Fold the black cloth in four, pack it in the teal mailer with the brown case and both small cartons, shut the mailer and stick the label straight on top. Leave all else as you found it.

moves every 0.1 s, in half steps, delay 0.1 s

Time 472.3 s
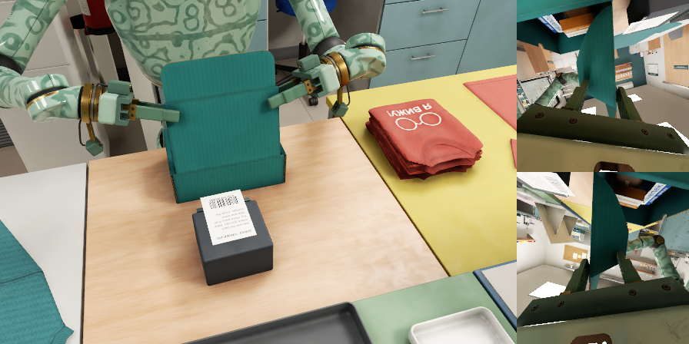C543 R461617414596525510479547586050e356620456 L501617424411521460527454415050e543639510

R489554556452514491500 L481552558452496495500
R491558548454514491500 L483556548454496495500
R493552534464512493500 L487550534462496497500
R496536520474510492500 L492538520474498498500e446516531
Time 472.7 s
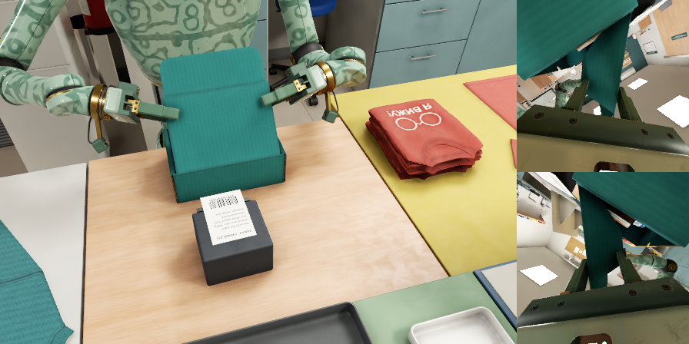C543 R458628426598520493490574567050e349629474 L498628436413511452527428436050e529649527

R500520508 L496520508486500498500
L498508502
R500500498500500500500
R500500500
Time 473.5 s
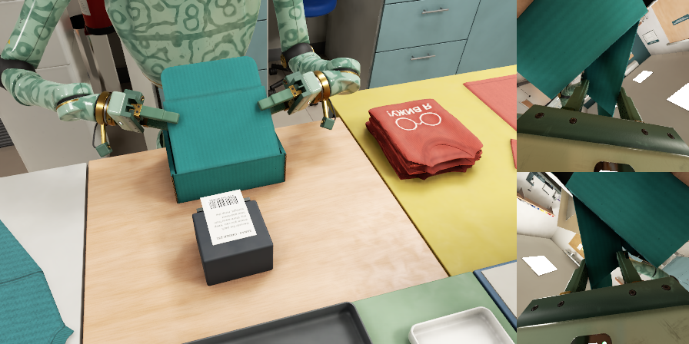C543 R458633428598516487495581558050e349634482 L497632439412513454518420443050e527650530

L506486496510514484478
L504486492
R498498500500500500504 L502490492502502496490
R482498504 L500488492500500500490
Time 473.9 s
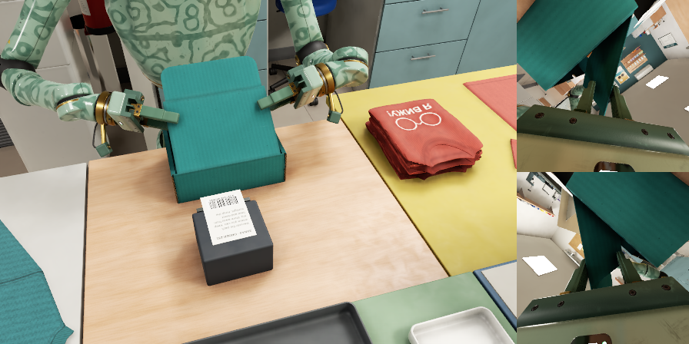C543 R457633428598516487495581558054e349634482 L498630437411521460509421439019e535647524

R462494507 L500490494500500500490
R440490509 L500494496500500500490
R428484509 L500498500500500500495
R440472503504502504500 L500500500500500500495
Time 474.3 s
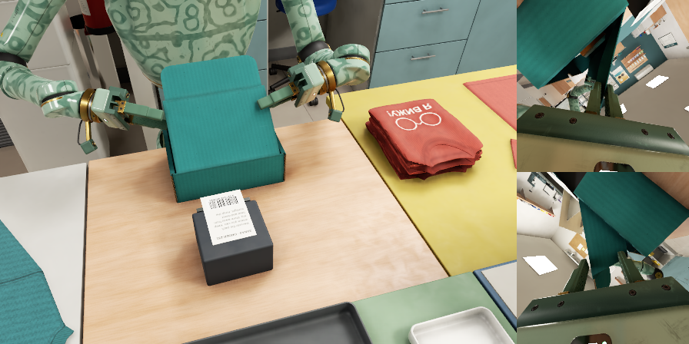C543 R446631430598516486495581558054e341629487 L498628436411521460509422439005e535647523

R462458493510506508500
R486432480520510516500
R506414474528514522500
R524418482532516526500
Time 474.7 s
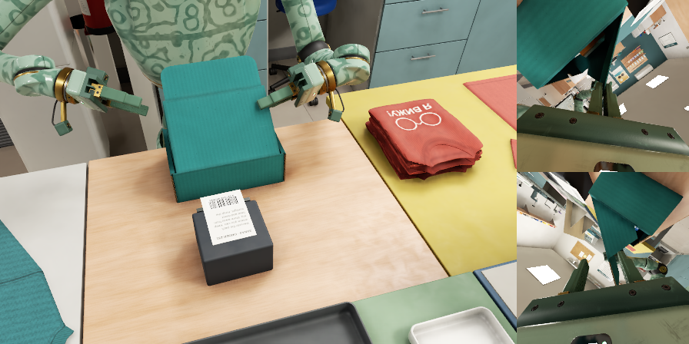C543 R442618426594529483491572569054e332611477 L498628436411521460509421439005e535647523

R538434495534518525500
R556458515536522527500
R575478533538524529460
R587486543542524531460
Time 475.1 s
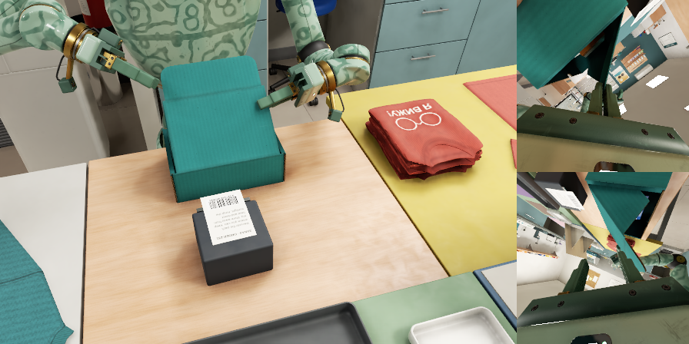C543 R451609428584550480490552585054e338605463 L498628436411521460509421439005e535647523

R595486549545526535460
R599484555547526539479
R601484556547526539500
R595490557541524533500
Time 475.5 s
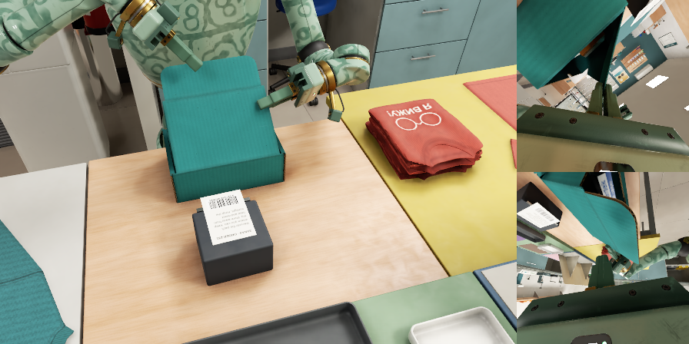C543 R474606440561578488499515599000e376592434 L498628436411521460509421439005e535647523

R585502557530520526500e630442474
R565512549518512516500
R543518535508504506500
R522514520
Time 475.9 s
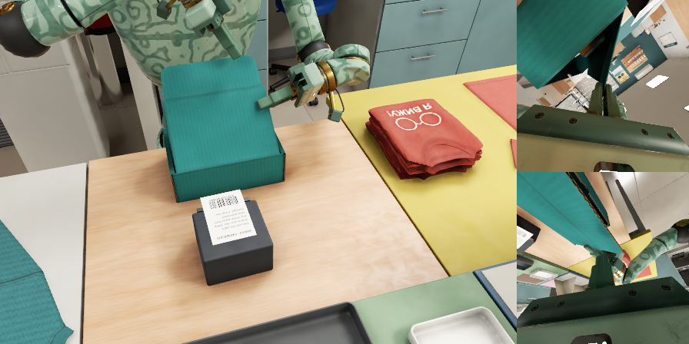C543 R489608450549587495508501600000e397584431 L498628436411521460509421439005e535646523

R508504508
hold
hold
R500502502
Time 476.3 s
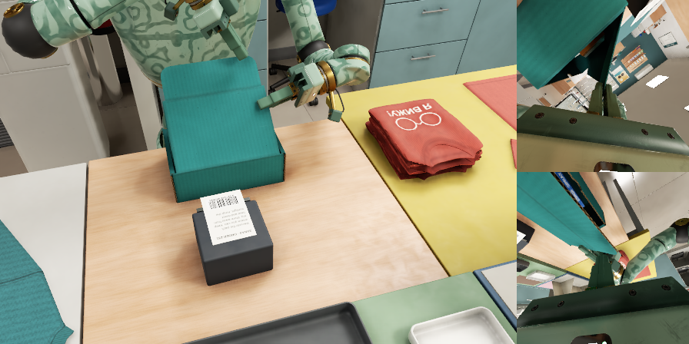C543 R490609451550587496508501600000e398584431 L498628436411521460509421439005e535646523

R496512510
R492524518
R492538522
R494550522
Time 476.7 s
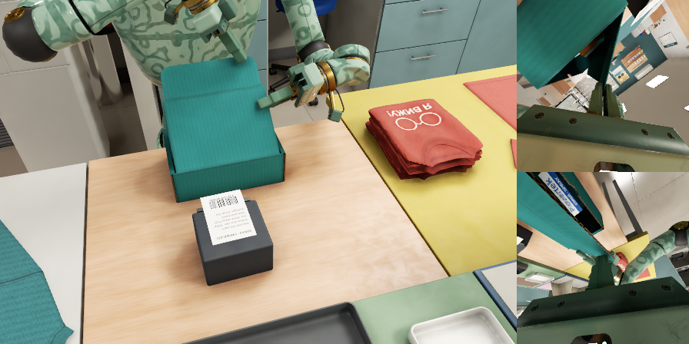C543 R489612453550587496508500600000e398586431 L498628436411521460509421439005e535646523

R496558514
R498560500 L500498500
R502560484
R506554470
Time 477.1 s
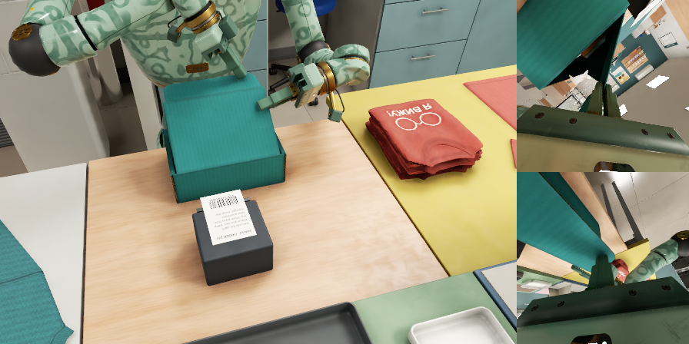C543 R489626455550586496507500600000e396597434 L498629436411522460508421439005e535647523

R509538462e494536510
R509524462
R506510474
hold
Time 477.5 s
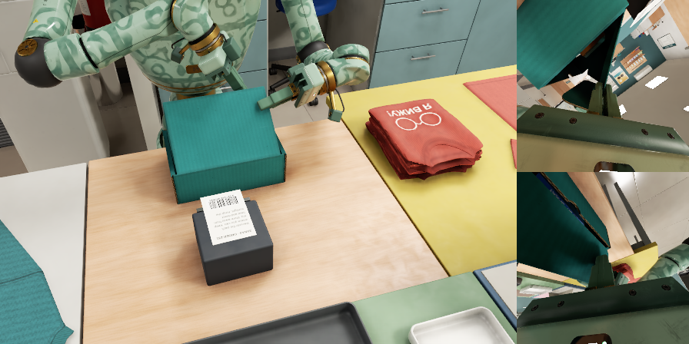C543 R490632449550587497507499600000e395602435 L498628436411521459509421439005e535647523

hold
hold
R500492484498500500500
R500490478 L498502506498502500500
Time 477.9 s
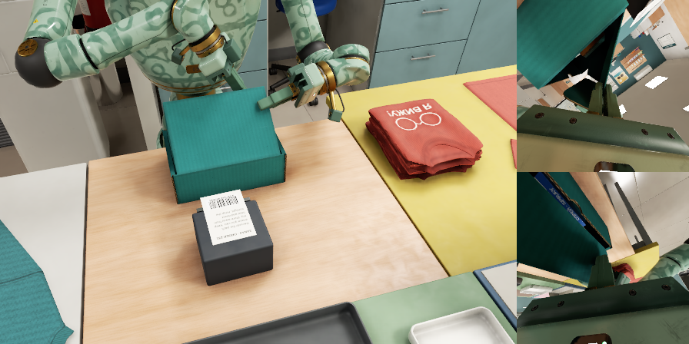C543 R490632449550587497506500600000e395602435 L498628436411521459510421439005e535647523

R500500482498500498500 L498510510490502496500
R498514494 L496518516482502494500
R496522500 L494524518476504492500
R496526502 L494526518474504490500e466514521
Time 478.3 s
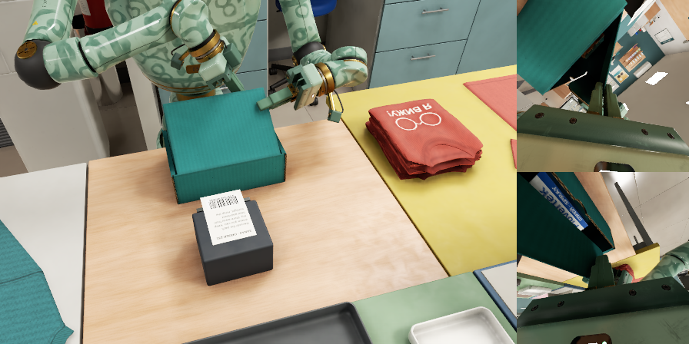C543 R490635448550586498505499600000e394604436 L498631437412518457508414449005e531649526

R498528498 L494528516474502490500
R498526494 L494528514476502490500
R500516492 L496520512486504494500
hold
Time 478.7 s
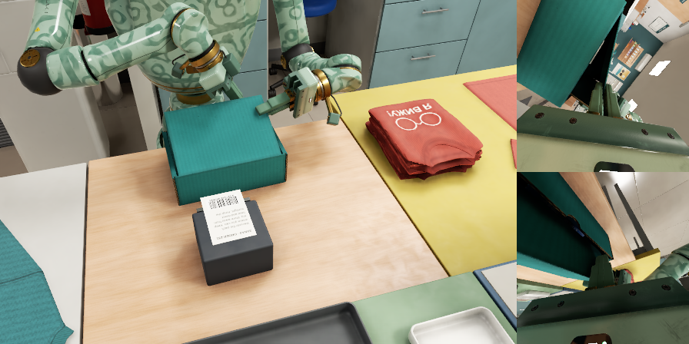C543 R489641450550586498505499600000e393608438 L497635439413516453503407463005e524651529

hold
L496506508
R500496488
R490488492
R474474496
R454446491 L498506508500504496500
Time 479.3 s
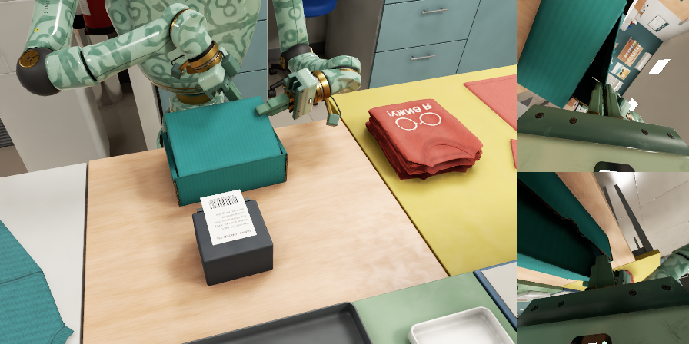C543 R487639450550586497506500600000e391607437 L497635439413515453503407463005e524651530

R440426481
R429434467
R421458459
R413480445e408486519
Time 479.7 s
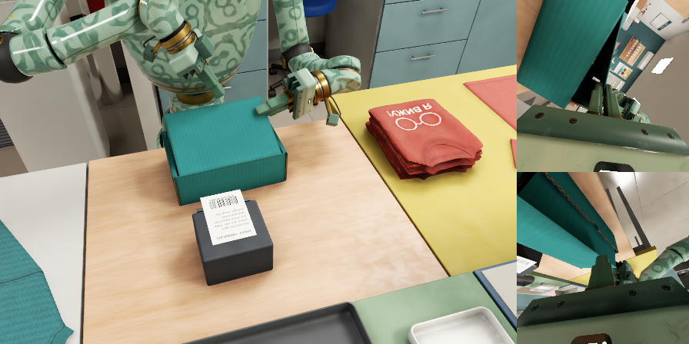C543 R473627444551586496506500600000e376598436 L497636440413516454502407464005e524651530

R409494437e406494529
R421506443e422500531
R443514453500498502500 L500502502500502500515
R472522468 L500498500
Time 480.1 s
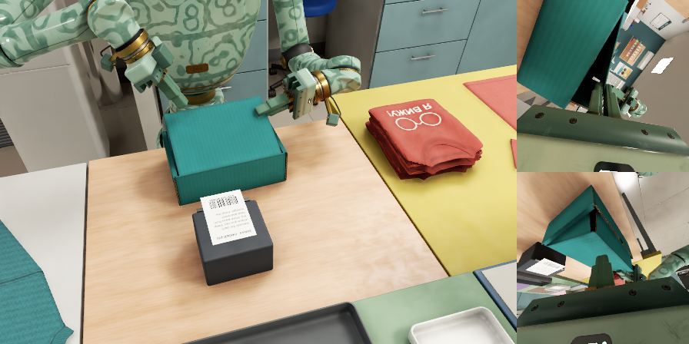C543 R458627433551586497506500600000e362597441 L497636440412516454502407464005e524651530

R492526482500496500500 L502494500
R500518494 L510494504
L522492512
R500502500 L540490521
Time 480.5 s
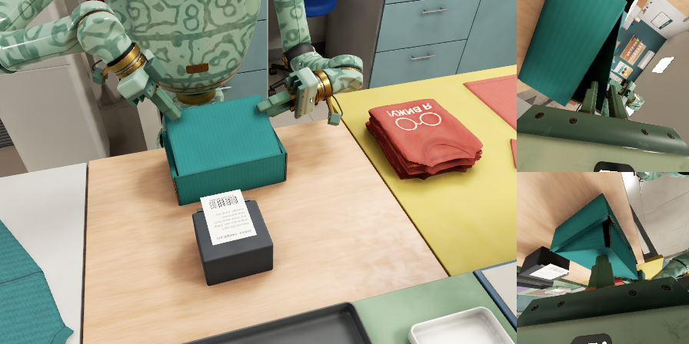C543 R455631430551586498504500600000e359600443 L499635441412516455501407464020e527650530

R500504500 L552488525
R498514504 L546490523
R498526510 L530492516500500500500e516496512
R496536512 L514496508
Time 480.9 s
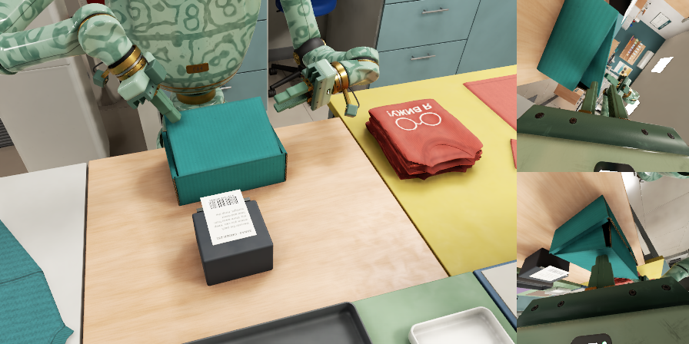C543 R455634431550586498504500600000e358601444 L508633446412517455501407464020e534649534

R496540510
R498536508
R498528506
R498520504
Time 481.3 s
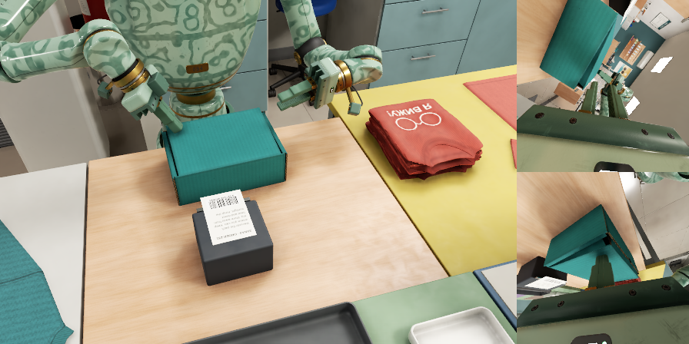C543 R455641432551586498504500600000e357605446 L509633446412516455501407463020e534649534

R498514502
R498508502
hold
hold
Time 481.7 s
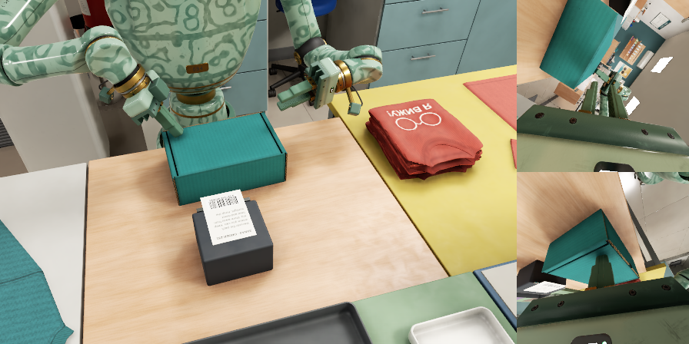C543 R455643433550586498504500600000e357606447 L509633446412516455501407463020e534649534

R496486498498500502526
R496474490494500502500
R510472474482498508500
R529478454468496516500
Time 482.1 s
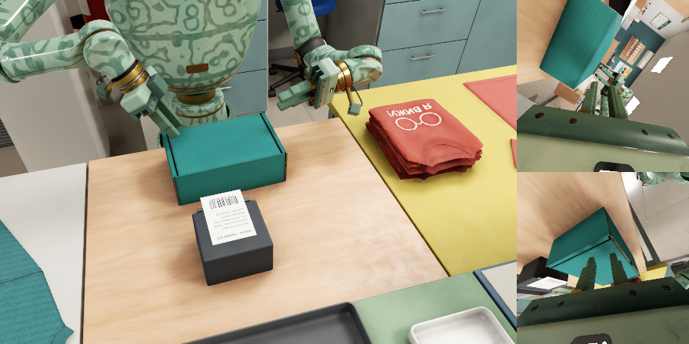C543 R455639430548587493503506600026e359604445 L509633446412516455501407463020e534649534

R549480431452494525500
R561480413440494529500
R567484401434494531500
R568492399434492531500
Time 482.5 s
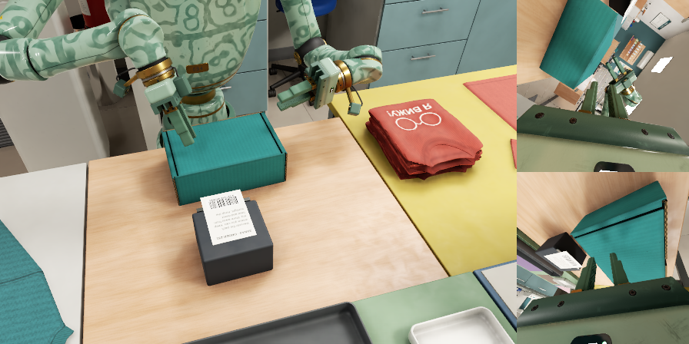C543 R467636412531586460493544589026e379600436 L509633446412516455501407463020e534649534

R561498411442494527500
R547504429452496521500
R529514458468496512500
R514520480484498506500
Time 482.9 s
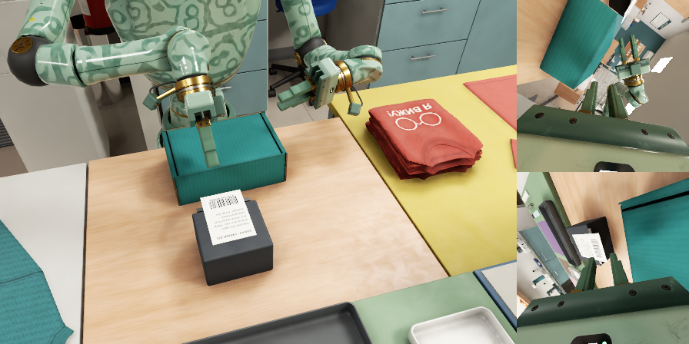C543 R477637397521572434481569569026e394601435 L509633446412516455501407463020e534649534

R504514494
R502506500
hold
hold
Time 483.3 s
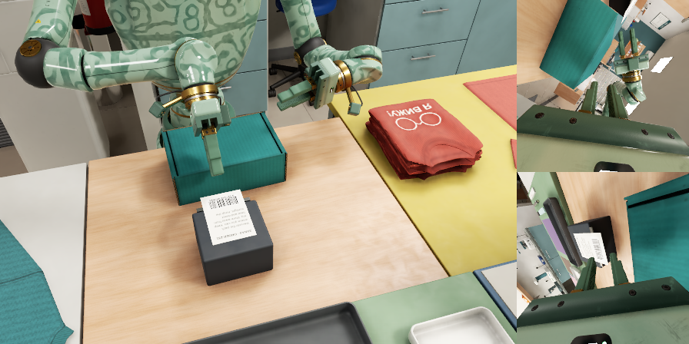C543 R478639396520571432480571568026e395602435 L509633446412516455501407463020e534649534

R502512490
R506524478
R510528474
R510522472
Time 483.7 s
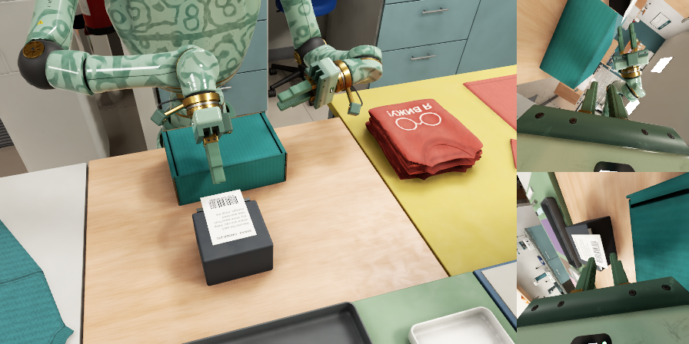C543 R479644392520571432480571568026e397603436 L509633446412516455501407463020e534649534

R508514476
R506504480
R504496486
R502490490500498500488
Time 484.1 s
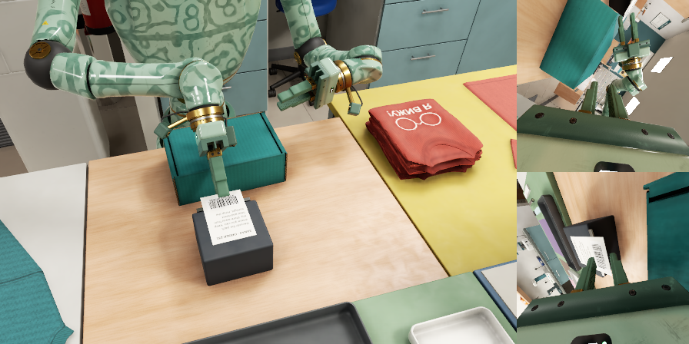C543 R481645387520571432480571568026e399603436 L509633446412516455501407463020e534649534

R502488492
R504488484498500500486
R504494490
R500506502
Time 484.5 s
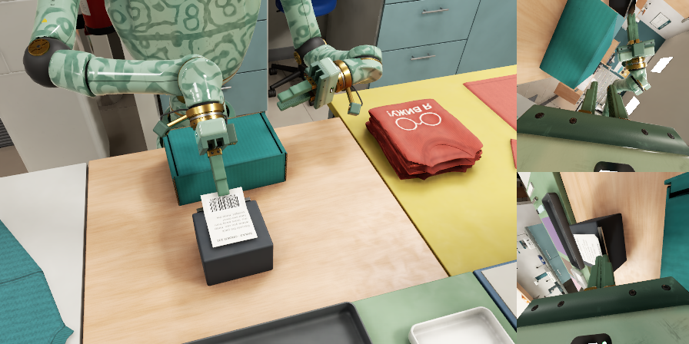C543 R481642385521569431480572566000e399602436 L509633446412516455501407464020e534649534

hold
R498514506
hold
hold
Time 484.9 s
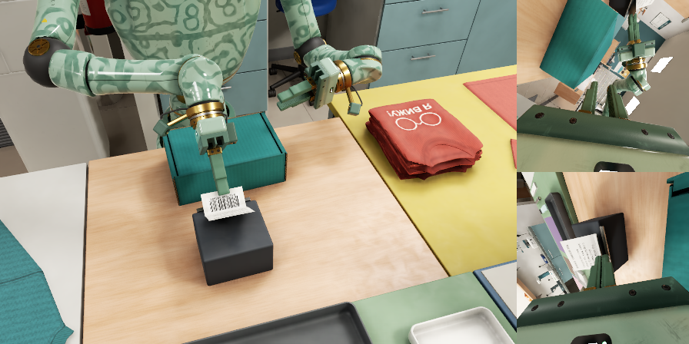C543 R481642385521569430480573566001e399602436 L509633446412516455501407463020e534649534

R500496500 L500498494512492500480
R502478494 L500496490526482498500
R502456490 L498492486542472495500
R502438488 L498492484552466495500e526490498
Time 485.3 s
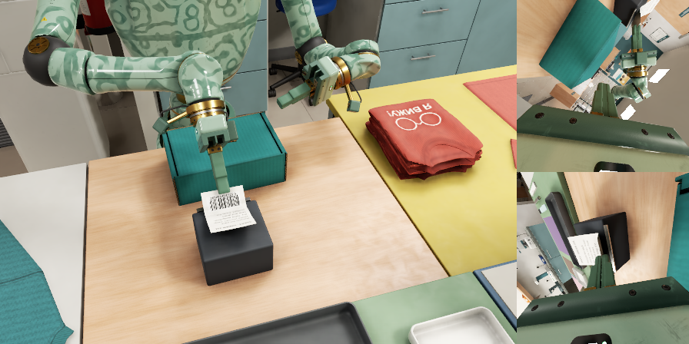C543 R482637384521570432479571567000e400599435 L509632444418526449506415448000e536648535

R504428490500496500500 L500492482558462495500e534484485
R504426496502488500500 L500494482560460495500e546478473
R500444522502464500500 L496498484560460493500e551472461
R497470550502440500500 L492502484558460493500
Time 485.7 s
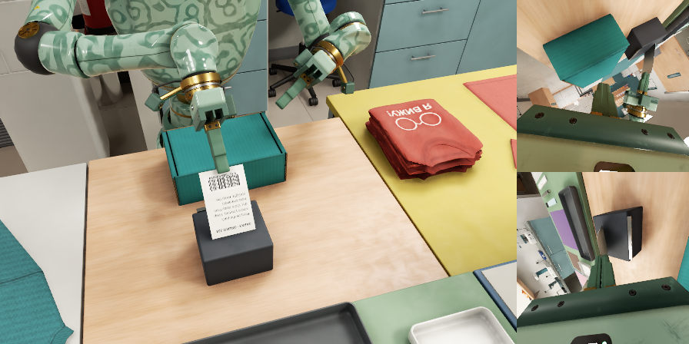C543 R483623384529571436471570565000e396592433 L508631440436552444523444420000e545644529

R491486570502426498500 L486506482558460495500
R489492580502418498500 L482512484560460495500e539454423
R489494586502414498500 L480514484560460495500
R487494588502412498500 L480510486556462495500
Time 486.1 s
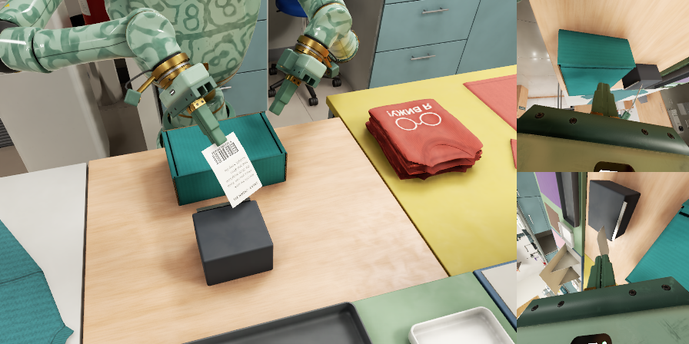C543 R481621401560571463440570539000e378592434 L504633436453576456547480414000e554634514

R485494588502412498500 L486508490546468495500
R483494588502414498500 L490504494532476498500
R483494586502418498500 L494502498518488500500
R483496578502426500500
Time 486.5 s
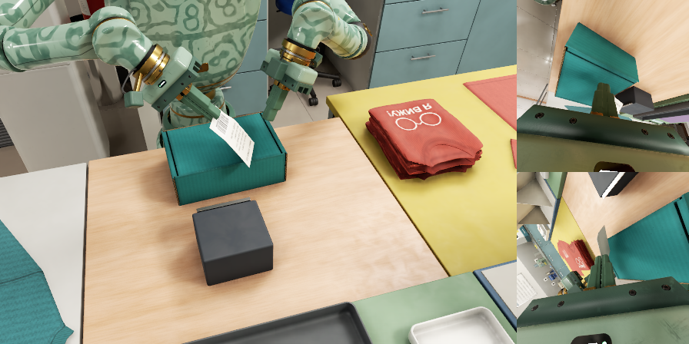C543 R477619419570571505429571497000e370593436 L502635434461587469562500421000e556625503

R487508554502448500500 L500498500500500500500
R492520530502472500500
R496516514502488500500
hold
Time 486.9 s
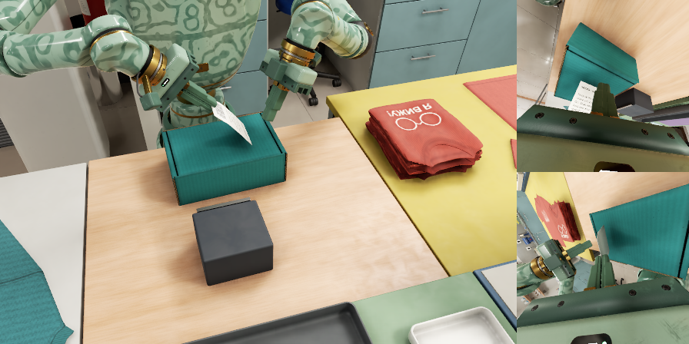C543 R475622426567571523432571480000e371595436 L502634434461587469562500421000e556625503

hold
hold
hold
R496514498498500500500 L486502496
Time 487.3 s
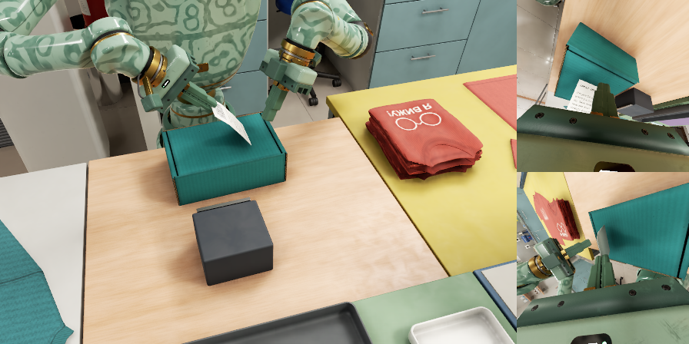C543 R475622427567571524432571480000e371595436 L502634434461587469562500421000e556625503

R492526496494502498500 L472506490e474510484
R480538492 L458510485e464514479
R472542492 L452514483e462514479
R472546492 L454516483e462512481
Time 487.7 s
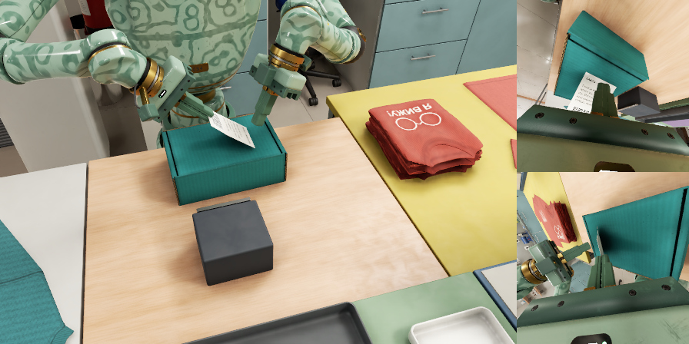C543 R471629425567571521433571479000e368599439 L494637431460587469562500421000e550628499

R480544494 L458518487e464514485
R488540496 L468520490
R494532498 L478520494
R496518500 L488512496
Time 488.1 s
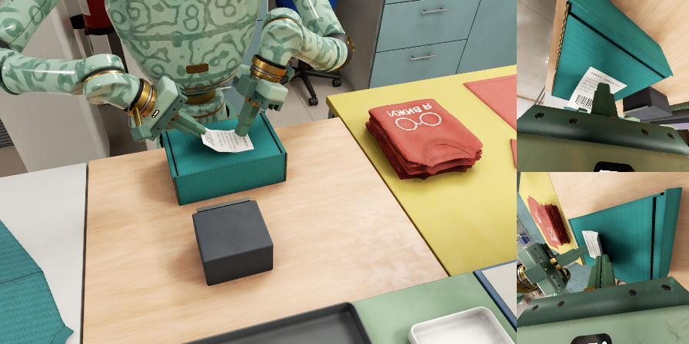C543 R468638424567571522433571479000e366604441 L486641428460587469562500421000e543630496

hold
hold
hold
L500500502
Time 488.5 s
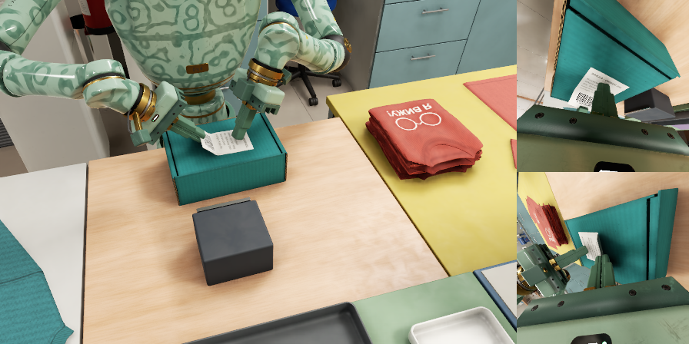C543 R468639424567571521433571479000e365604442 L486642428460587469562500421000e543631496

L500504502
L500508502
L500512502
L500512502
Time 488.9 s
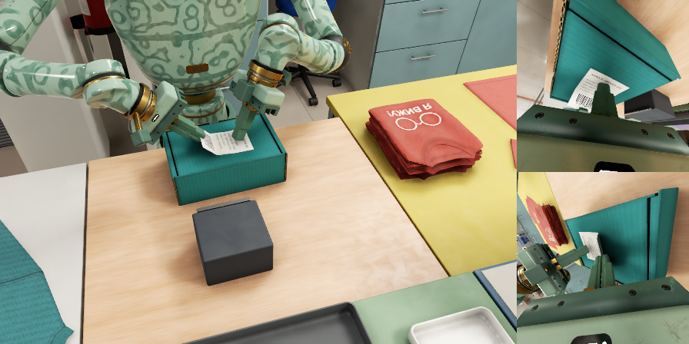C543 R468639424567571522433571479000e365604442 L486642428460586469562500421000e543631497

L500500500
hold
hold
hold
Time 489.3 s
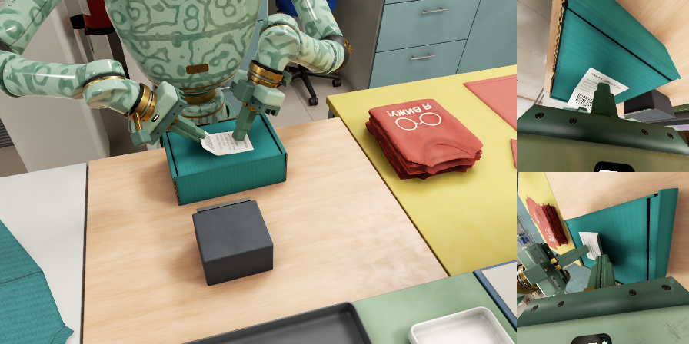C543 R468639424567571521432571479000e365604442 L486642428460586469562500421000e543631497

L500500502
hold
L500500502
L500502502
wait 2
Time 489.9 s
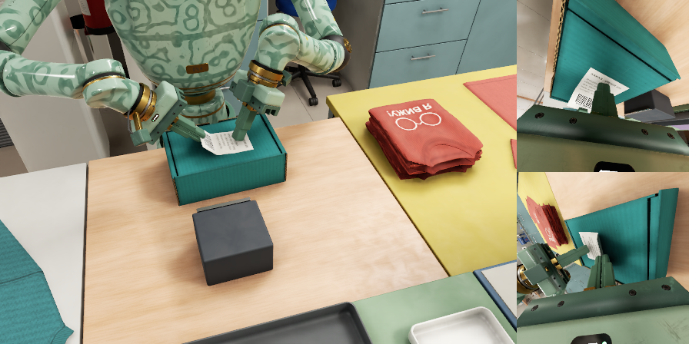C543 R468639424567571521433571479000e365604442 L486642428460586469562500421000e543631497

R500500500500500500516 L500504502
R498498500 L500506502
R488488498
R476474494
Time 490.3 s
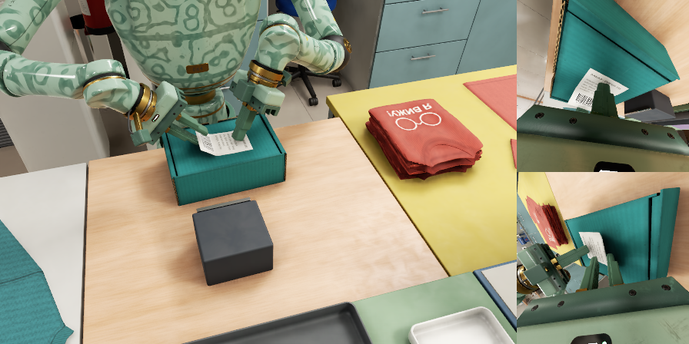C543 R467638424567571521433571479016e365604442 L486642428460586469562500421000e543631497

R464464491
R454462489
R438458489
R424458491
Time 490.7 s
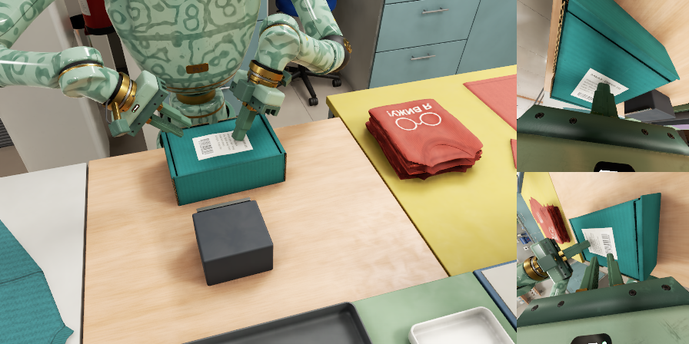C543 R457630422568571521433571479016e357599444 L486642428460586469562500421000e543631497

R418456491
R420458493 L498504500
R436466495 L488494498
R456476497 L476486494
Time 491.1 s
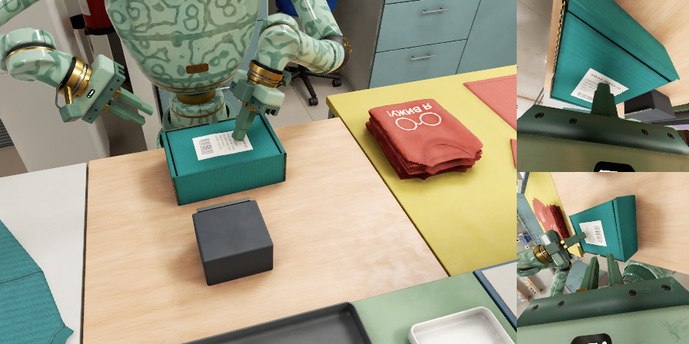C543 R441621420568571521433571479016e345593449 L485642428460586469562500421000e543631496

R478488496 L464490491
L458500489
L470510492
R500500502 L486514496
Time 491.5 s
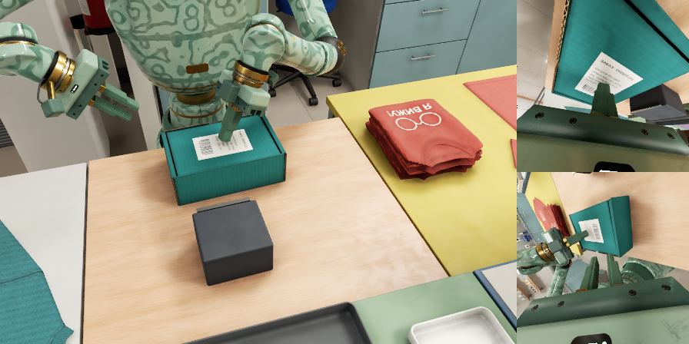C543 R438620419567571521433571479016e344592450 L478642426460587469562500421000e539630493

L496510500500500500500
L498506500
L488496496
L474486492
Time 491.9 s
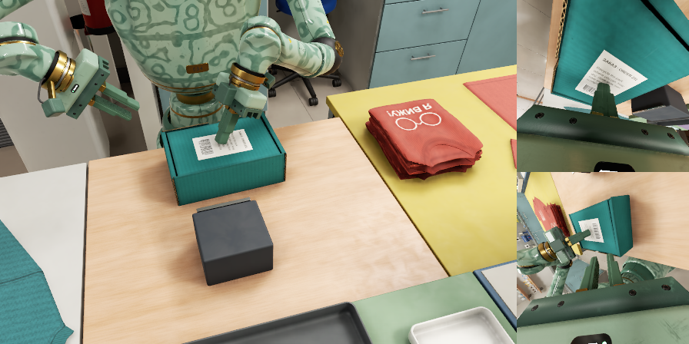C543 R438620420567571521433571479016e344592450 L476642425460587469562500421000e537630492

L462488489e468494478
L456500489e460500483
L468510492e470504492
L486514496
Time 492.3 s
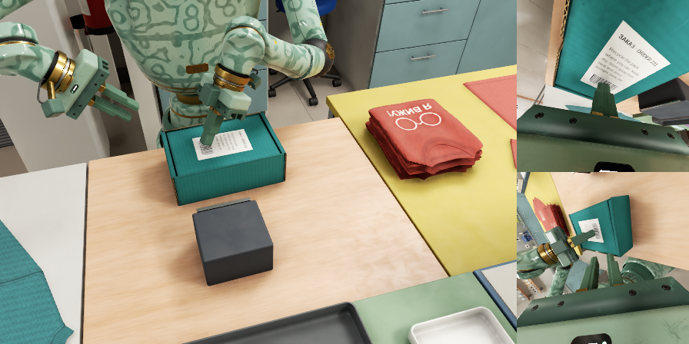C543 R438620420567571521433571479016e344592450 L468642423460587470561501421000e530630488

L496512500
hold
hold
hold
hold
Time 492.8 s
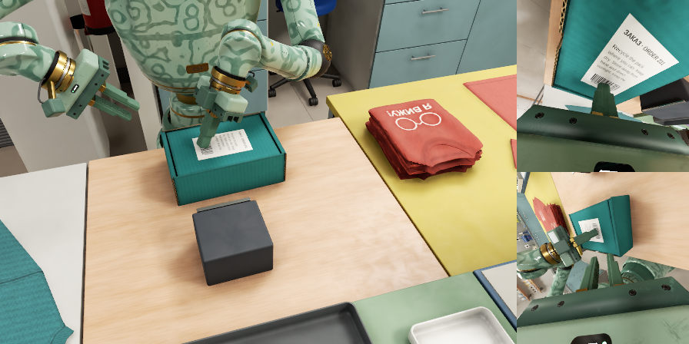C543 R438620420567571521433571479016e344592450 L468642422460586469562500421000e529630489

L504494502
L514476506502500500540
L536456515500500500540
L560448529500500500540
L581452541500500500522e574478519
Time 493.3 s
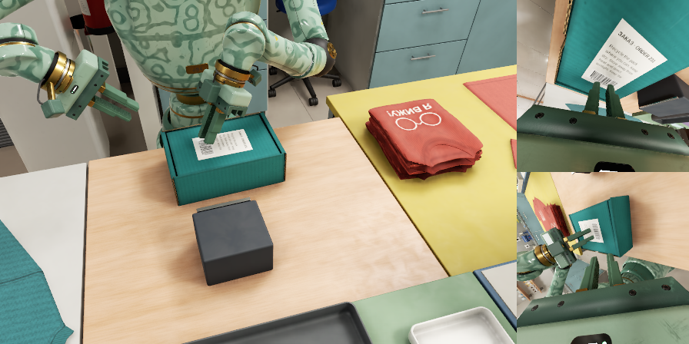C543 R438620420567571521433571479016e344592450 L473636425461587469562500421040e537627488

L593458547e583480533
L599460549e589476541
L599460551e589470549
L597462551e583466553
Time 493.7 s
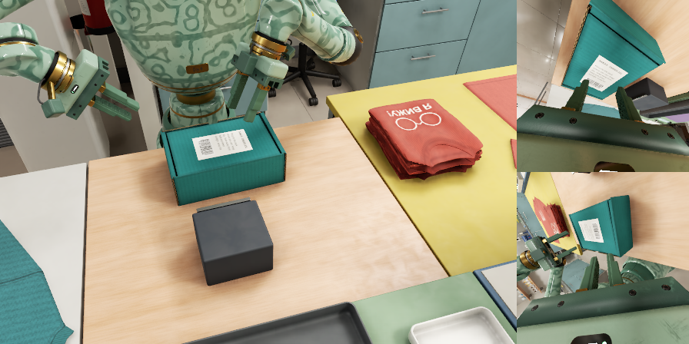C543 R438620420567571521433571479016e344592450 L493627435461586468562500421050e555622497

L589466547e573466555
L567476535e551474543
L542484523
L520492512
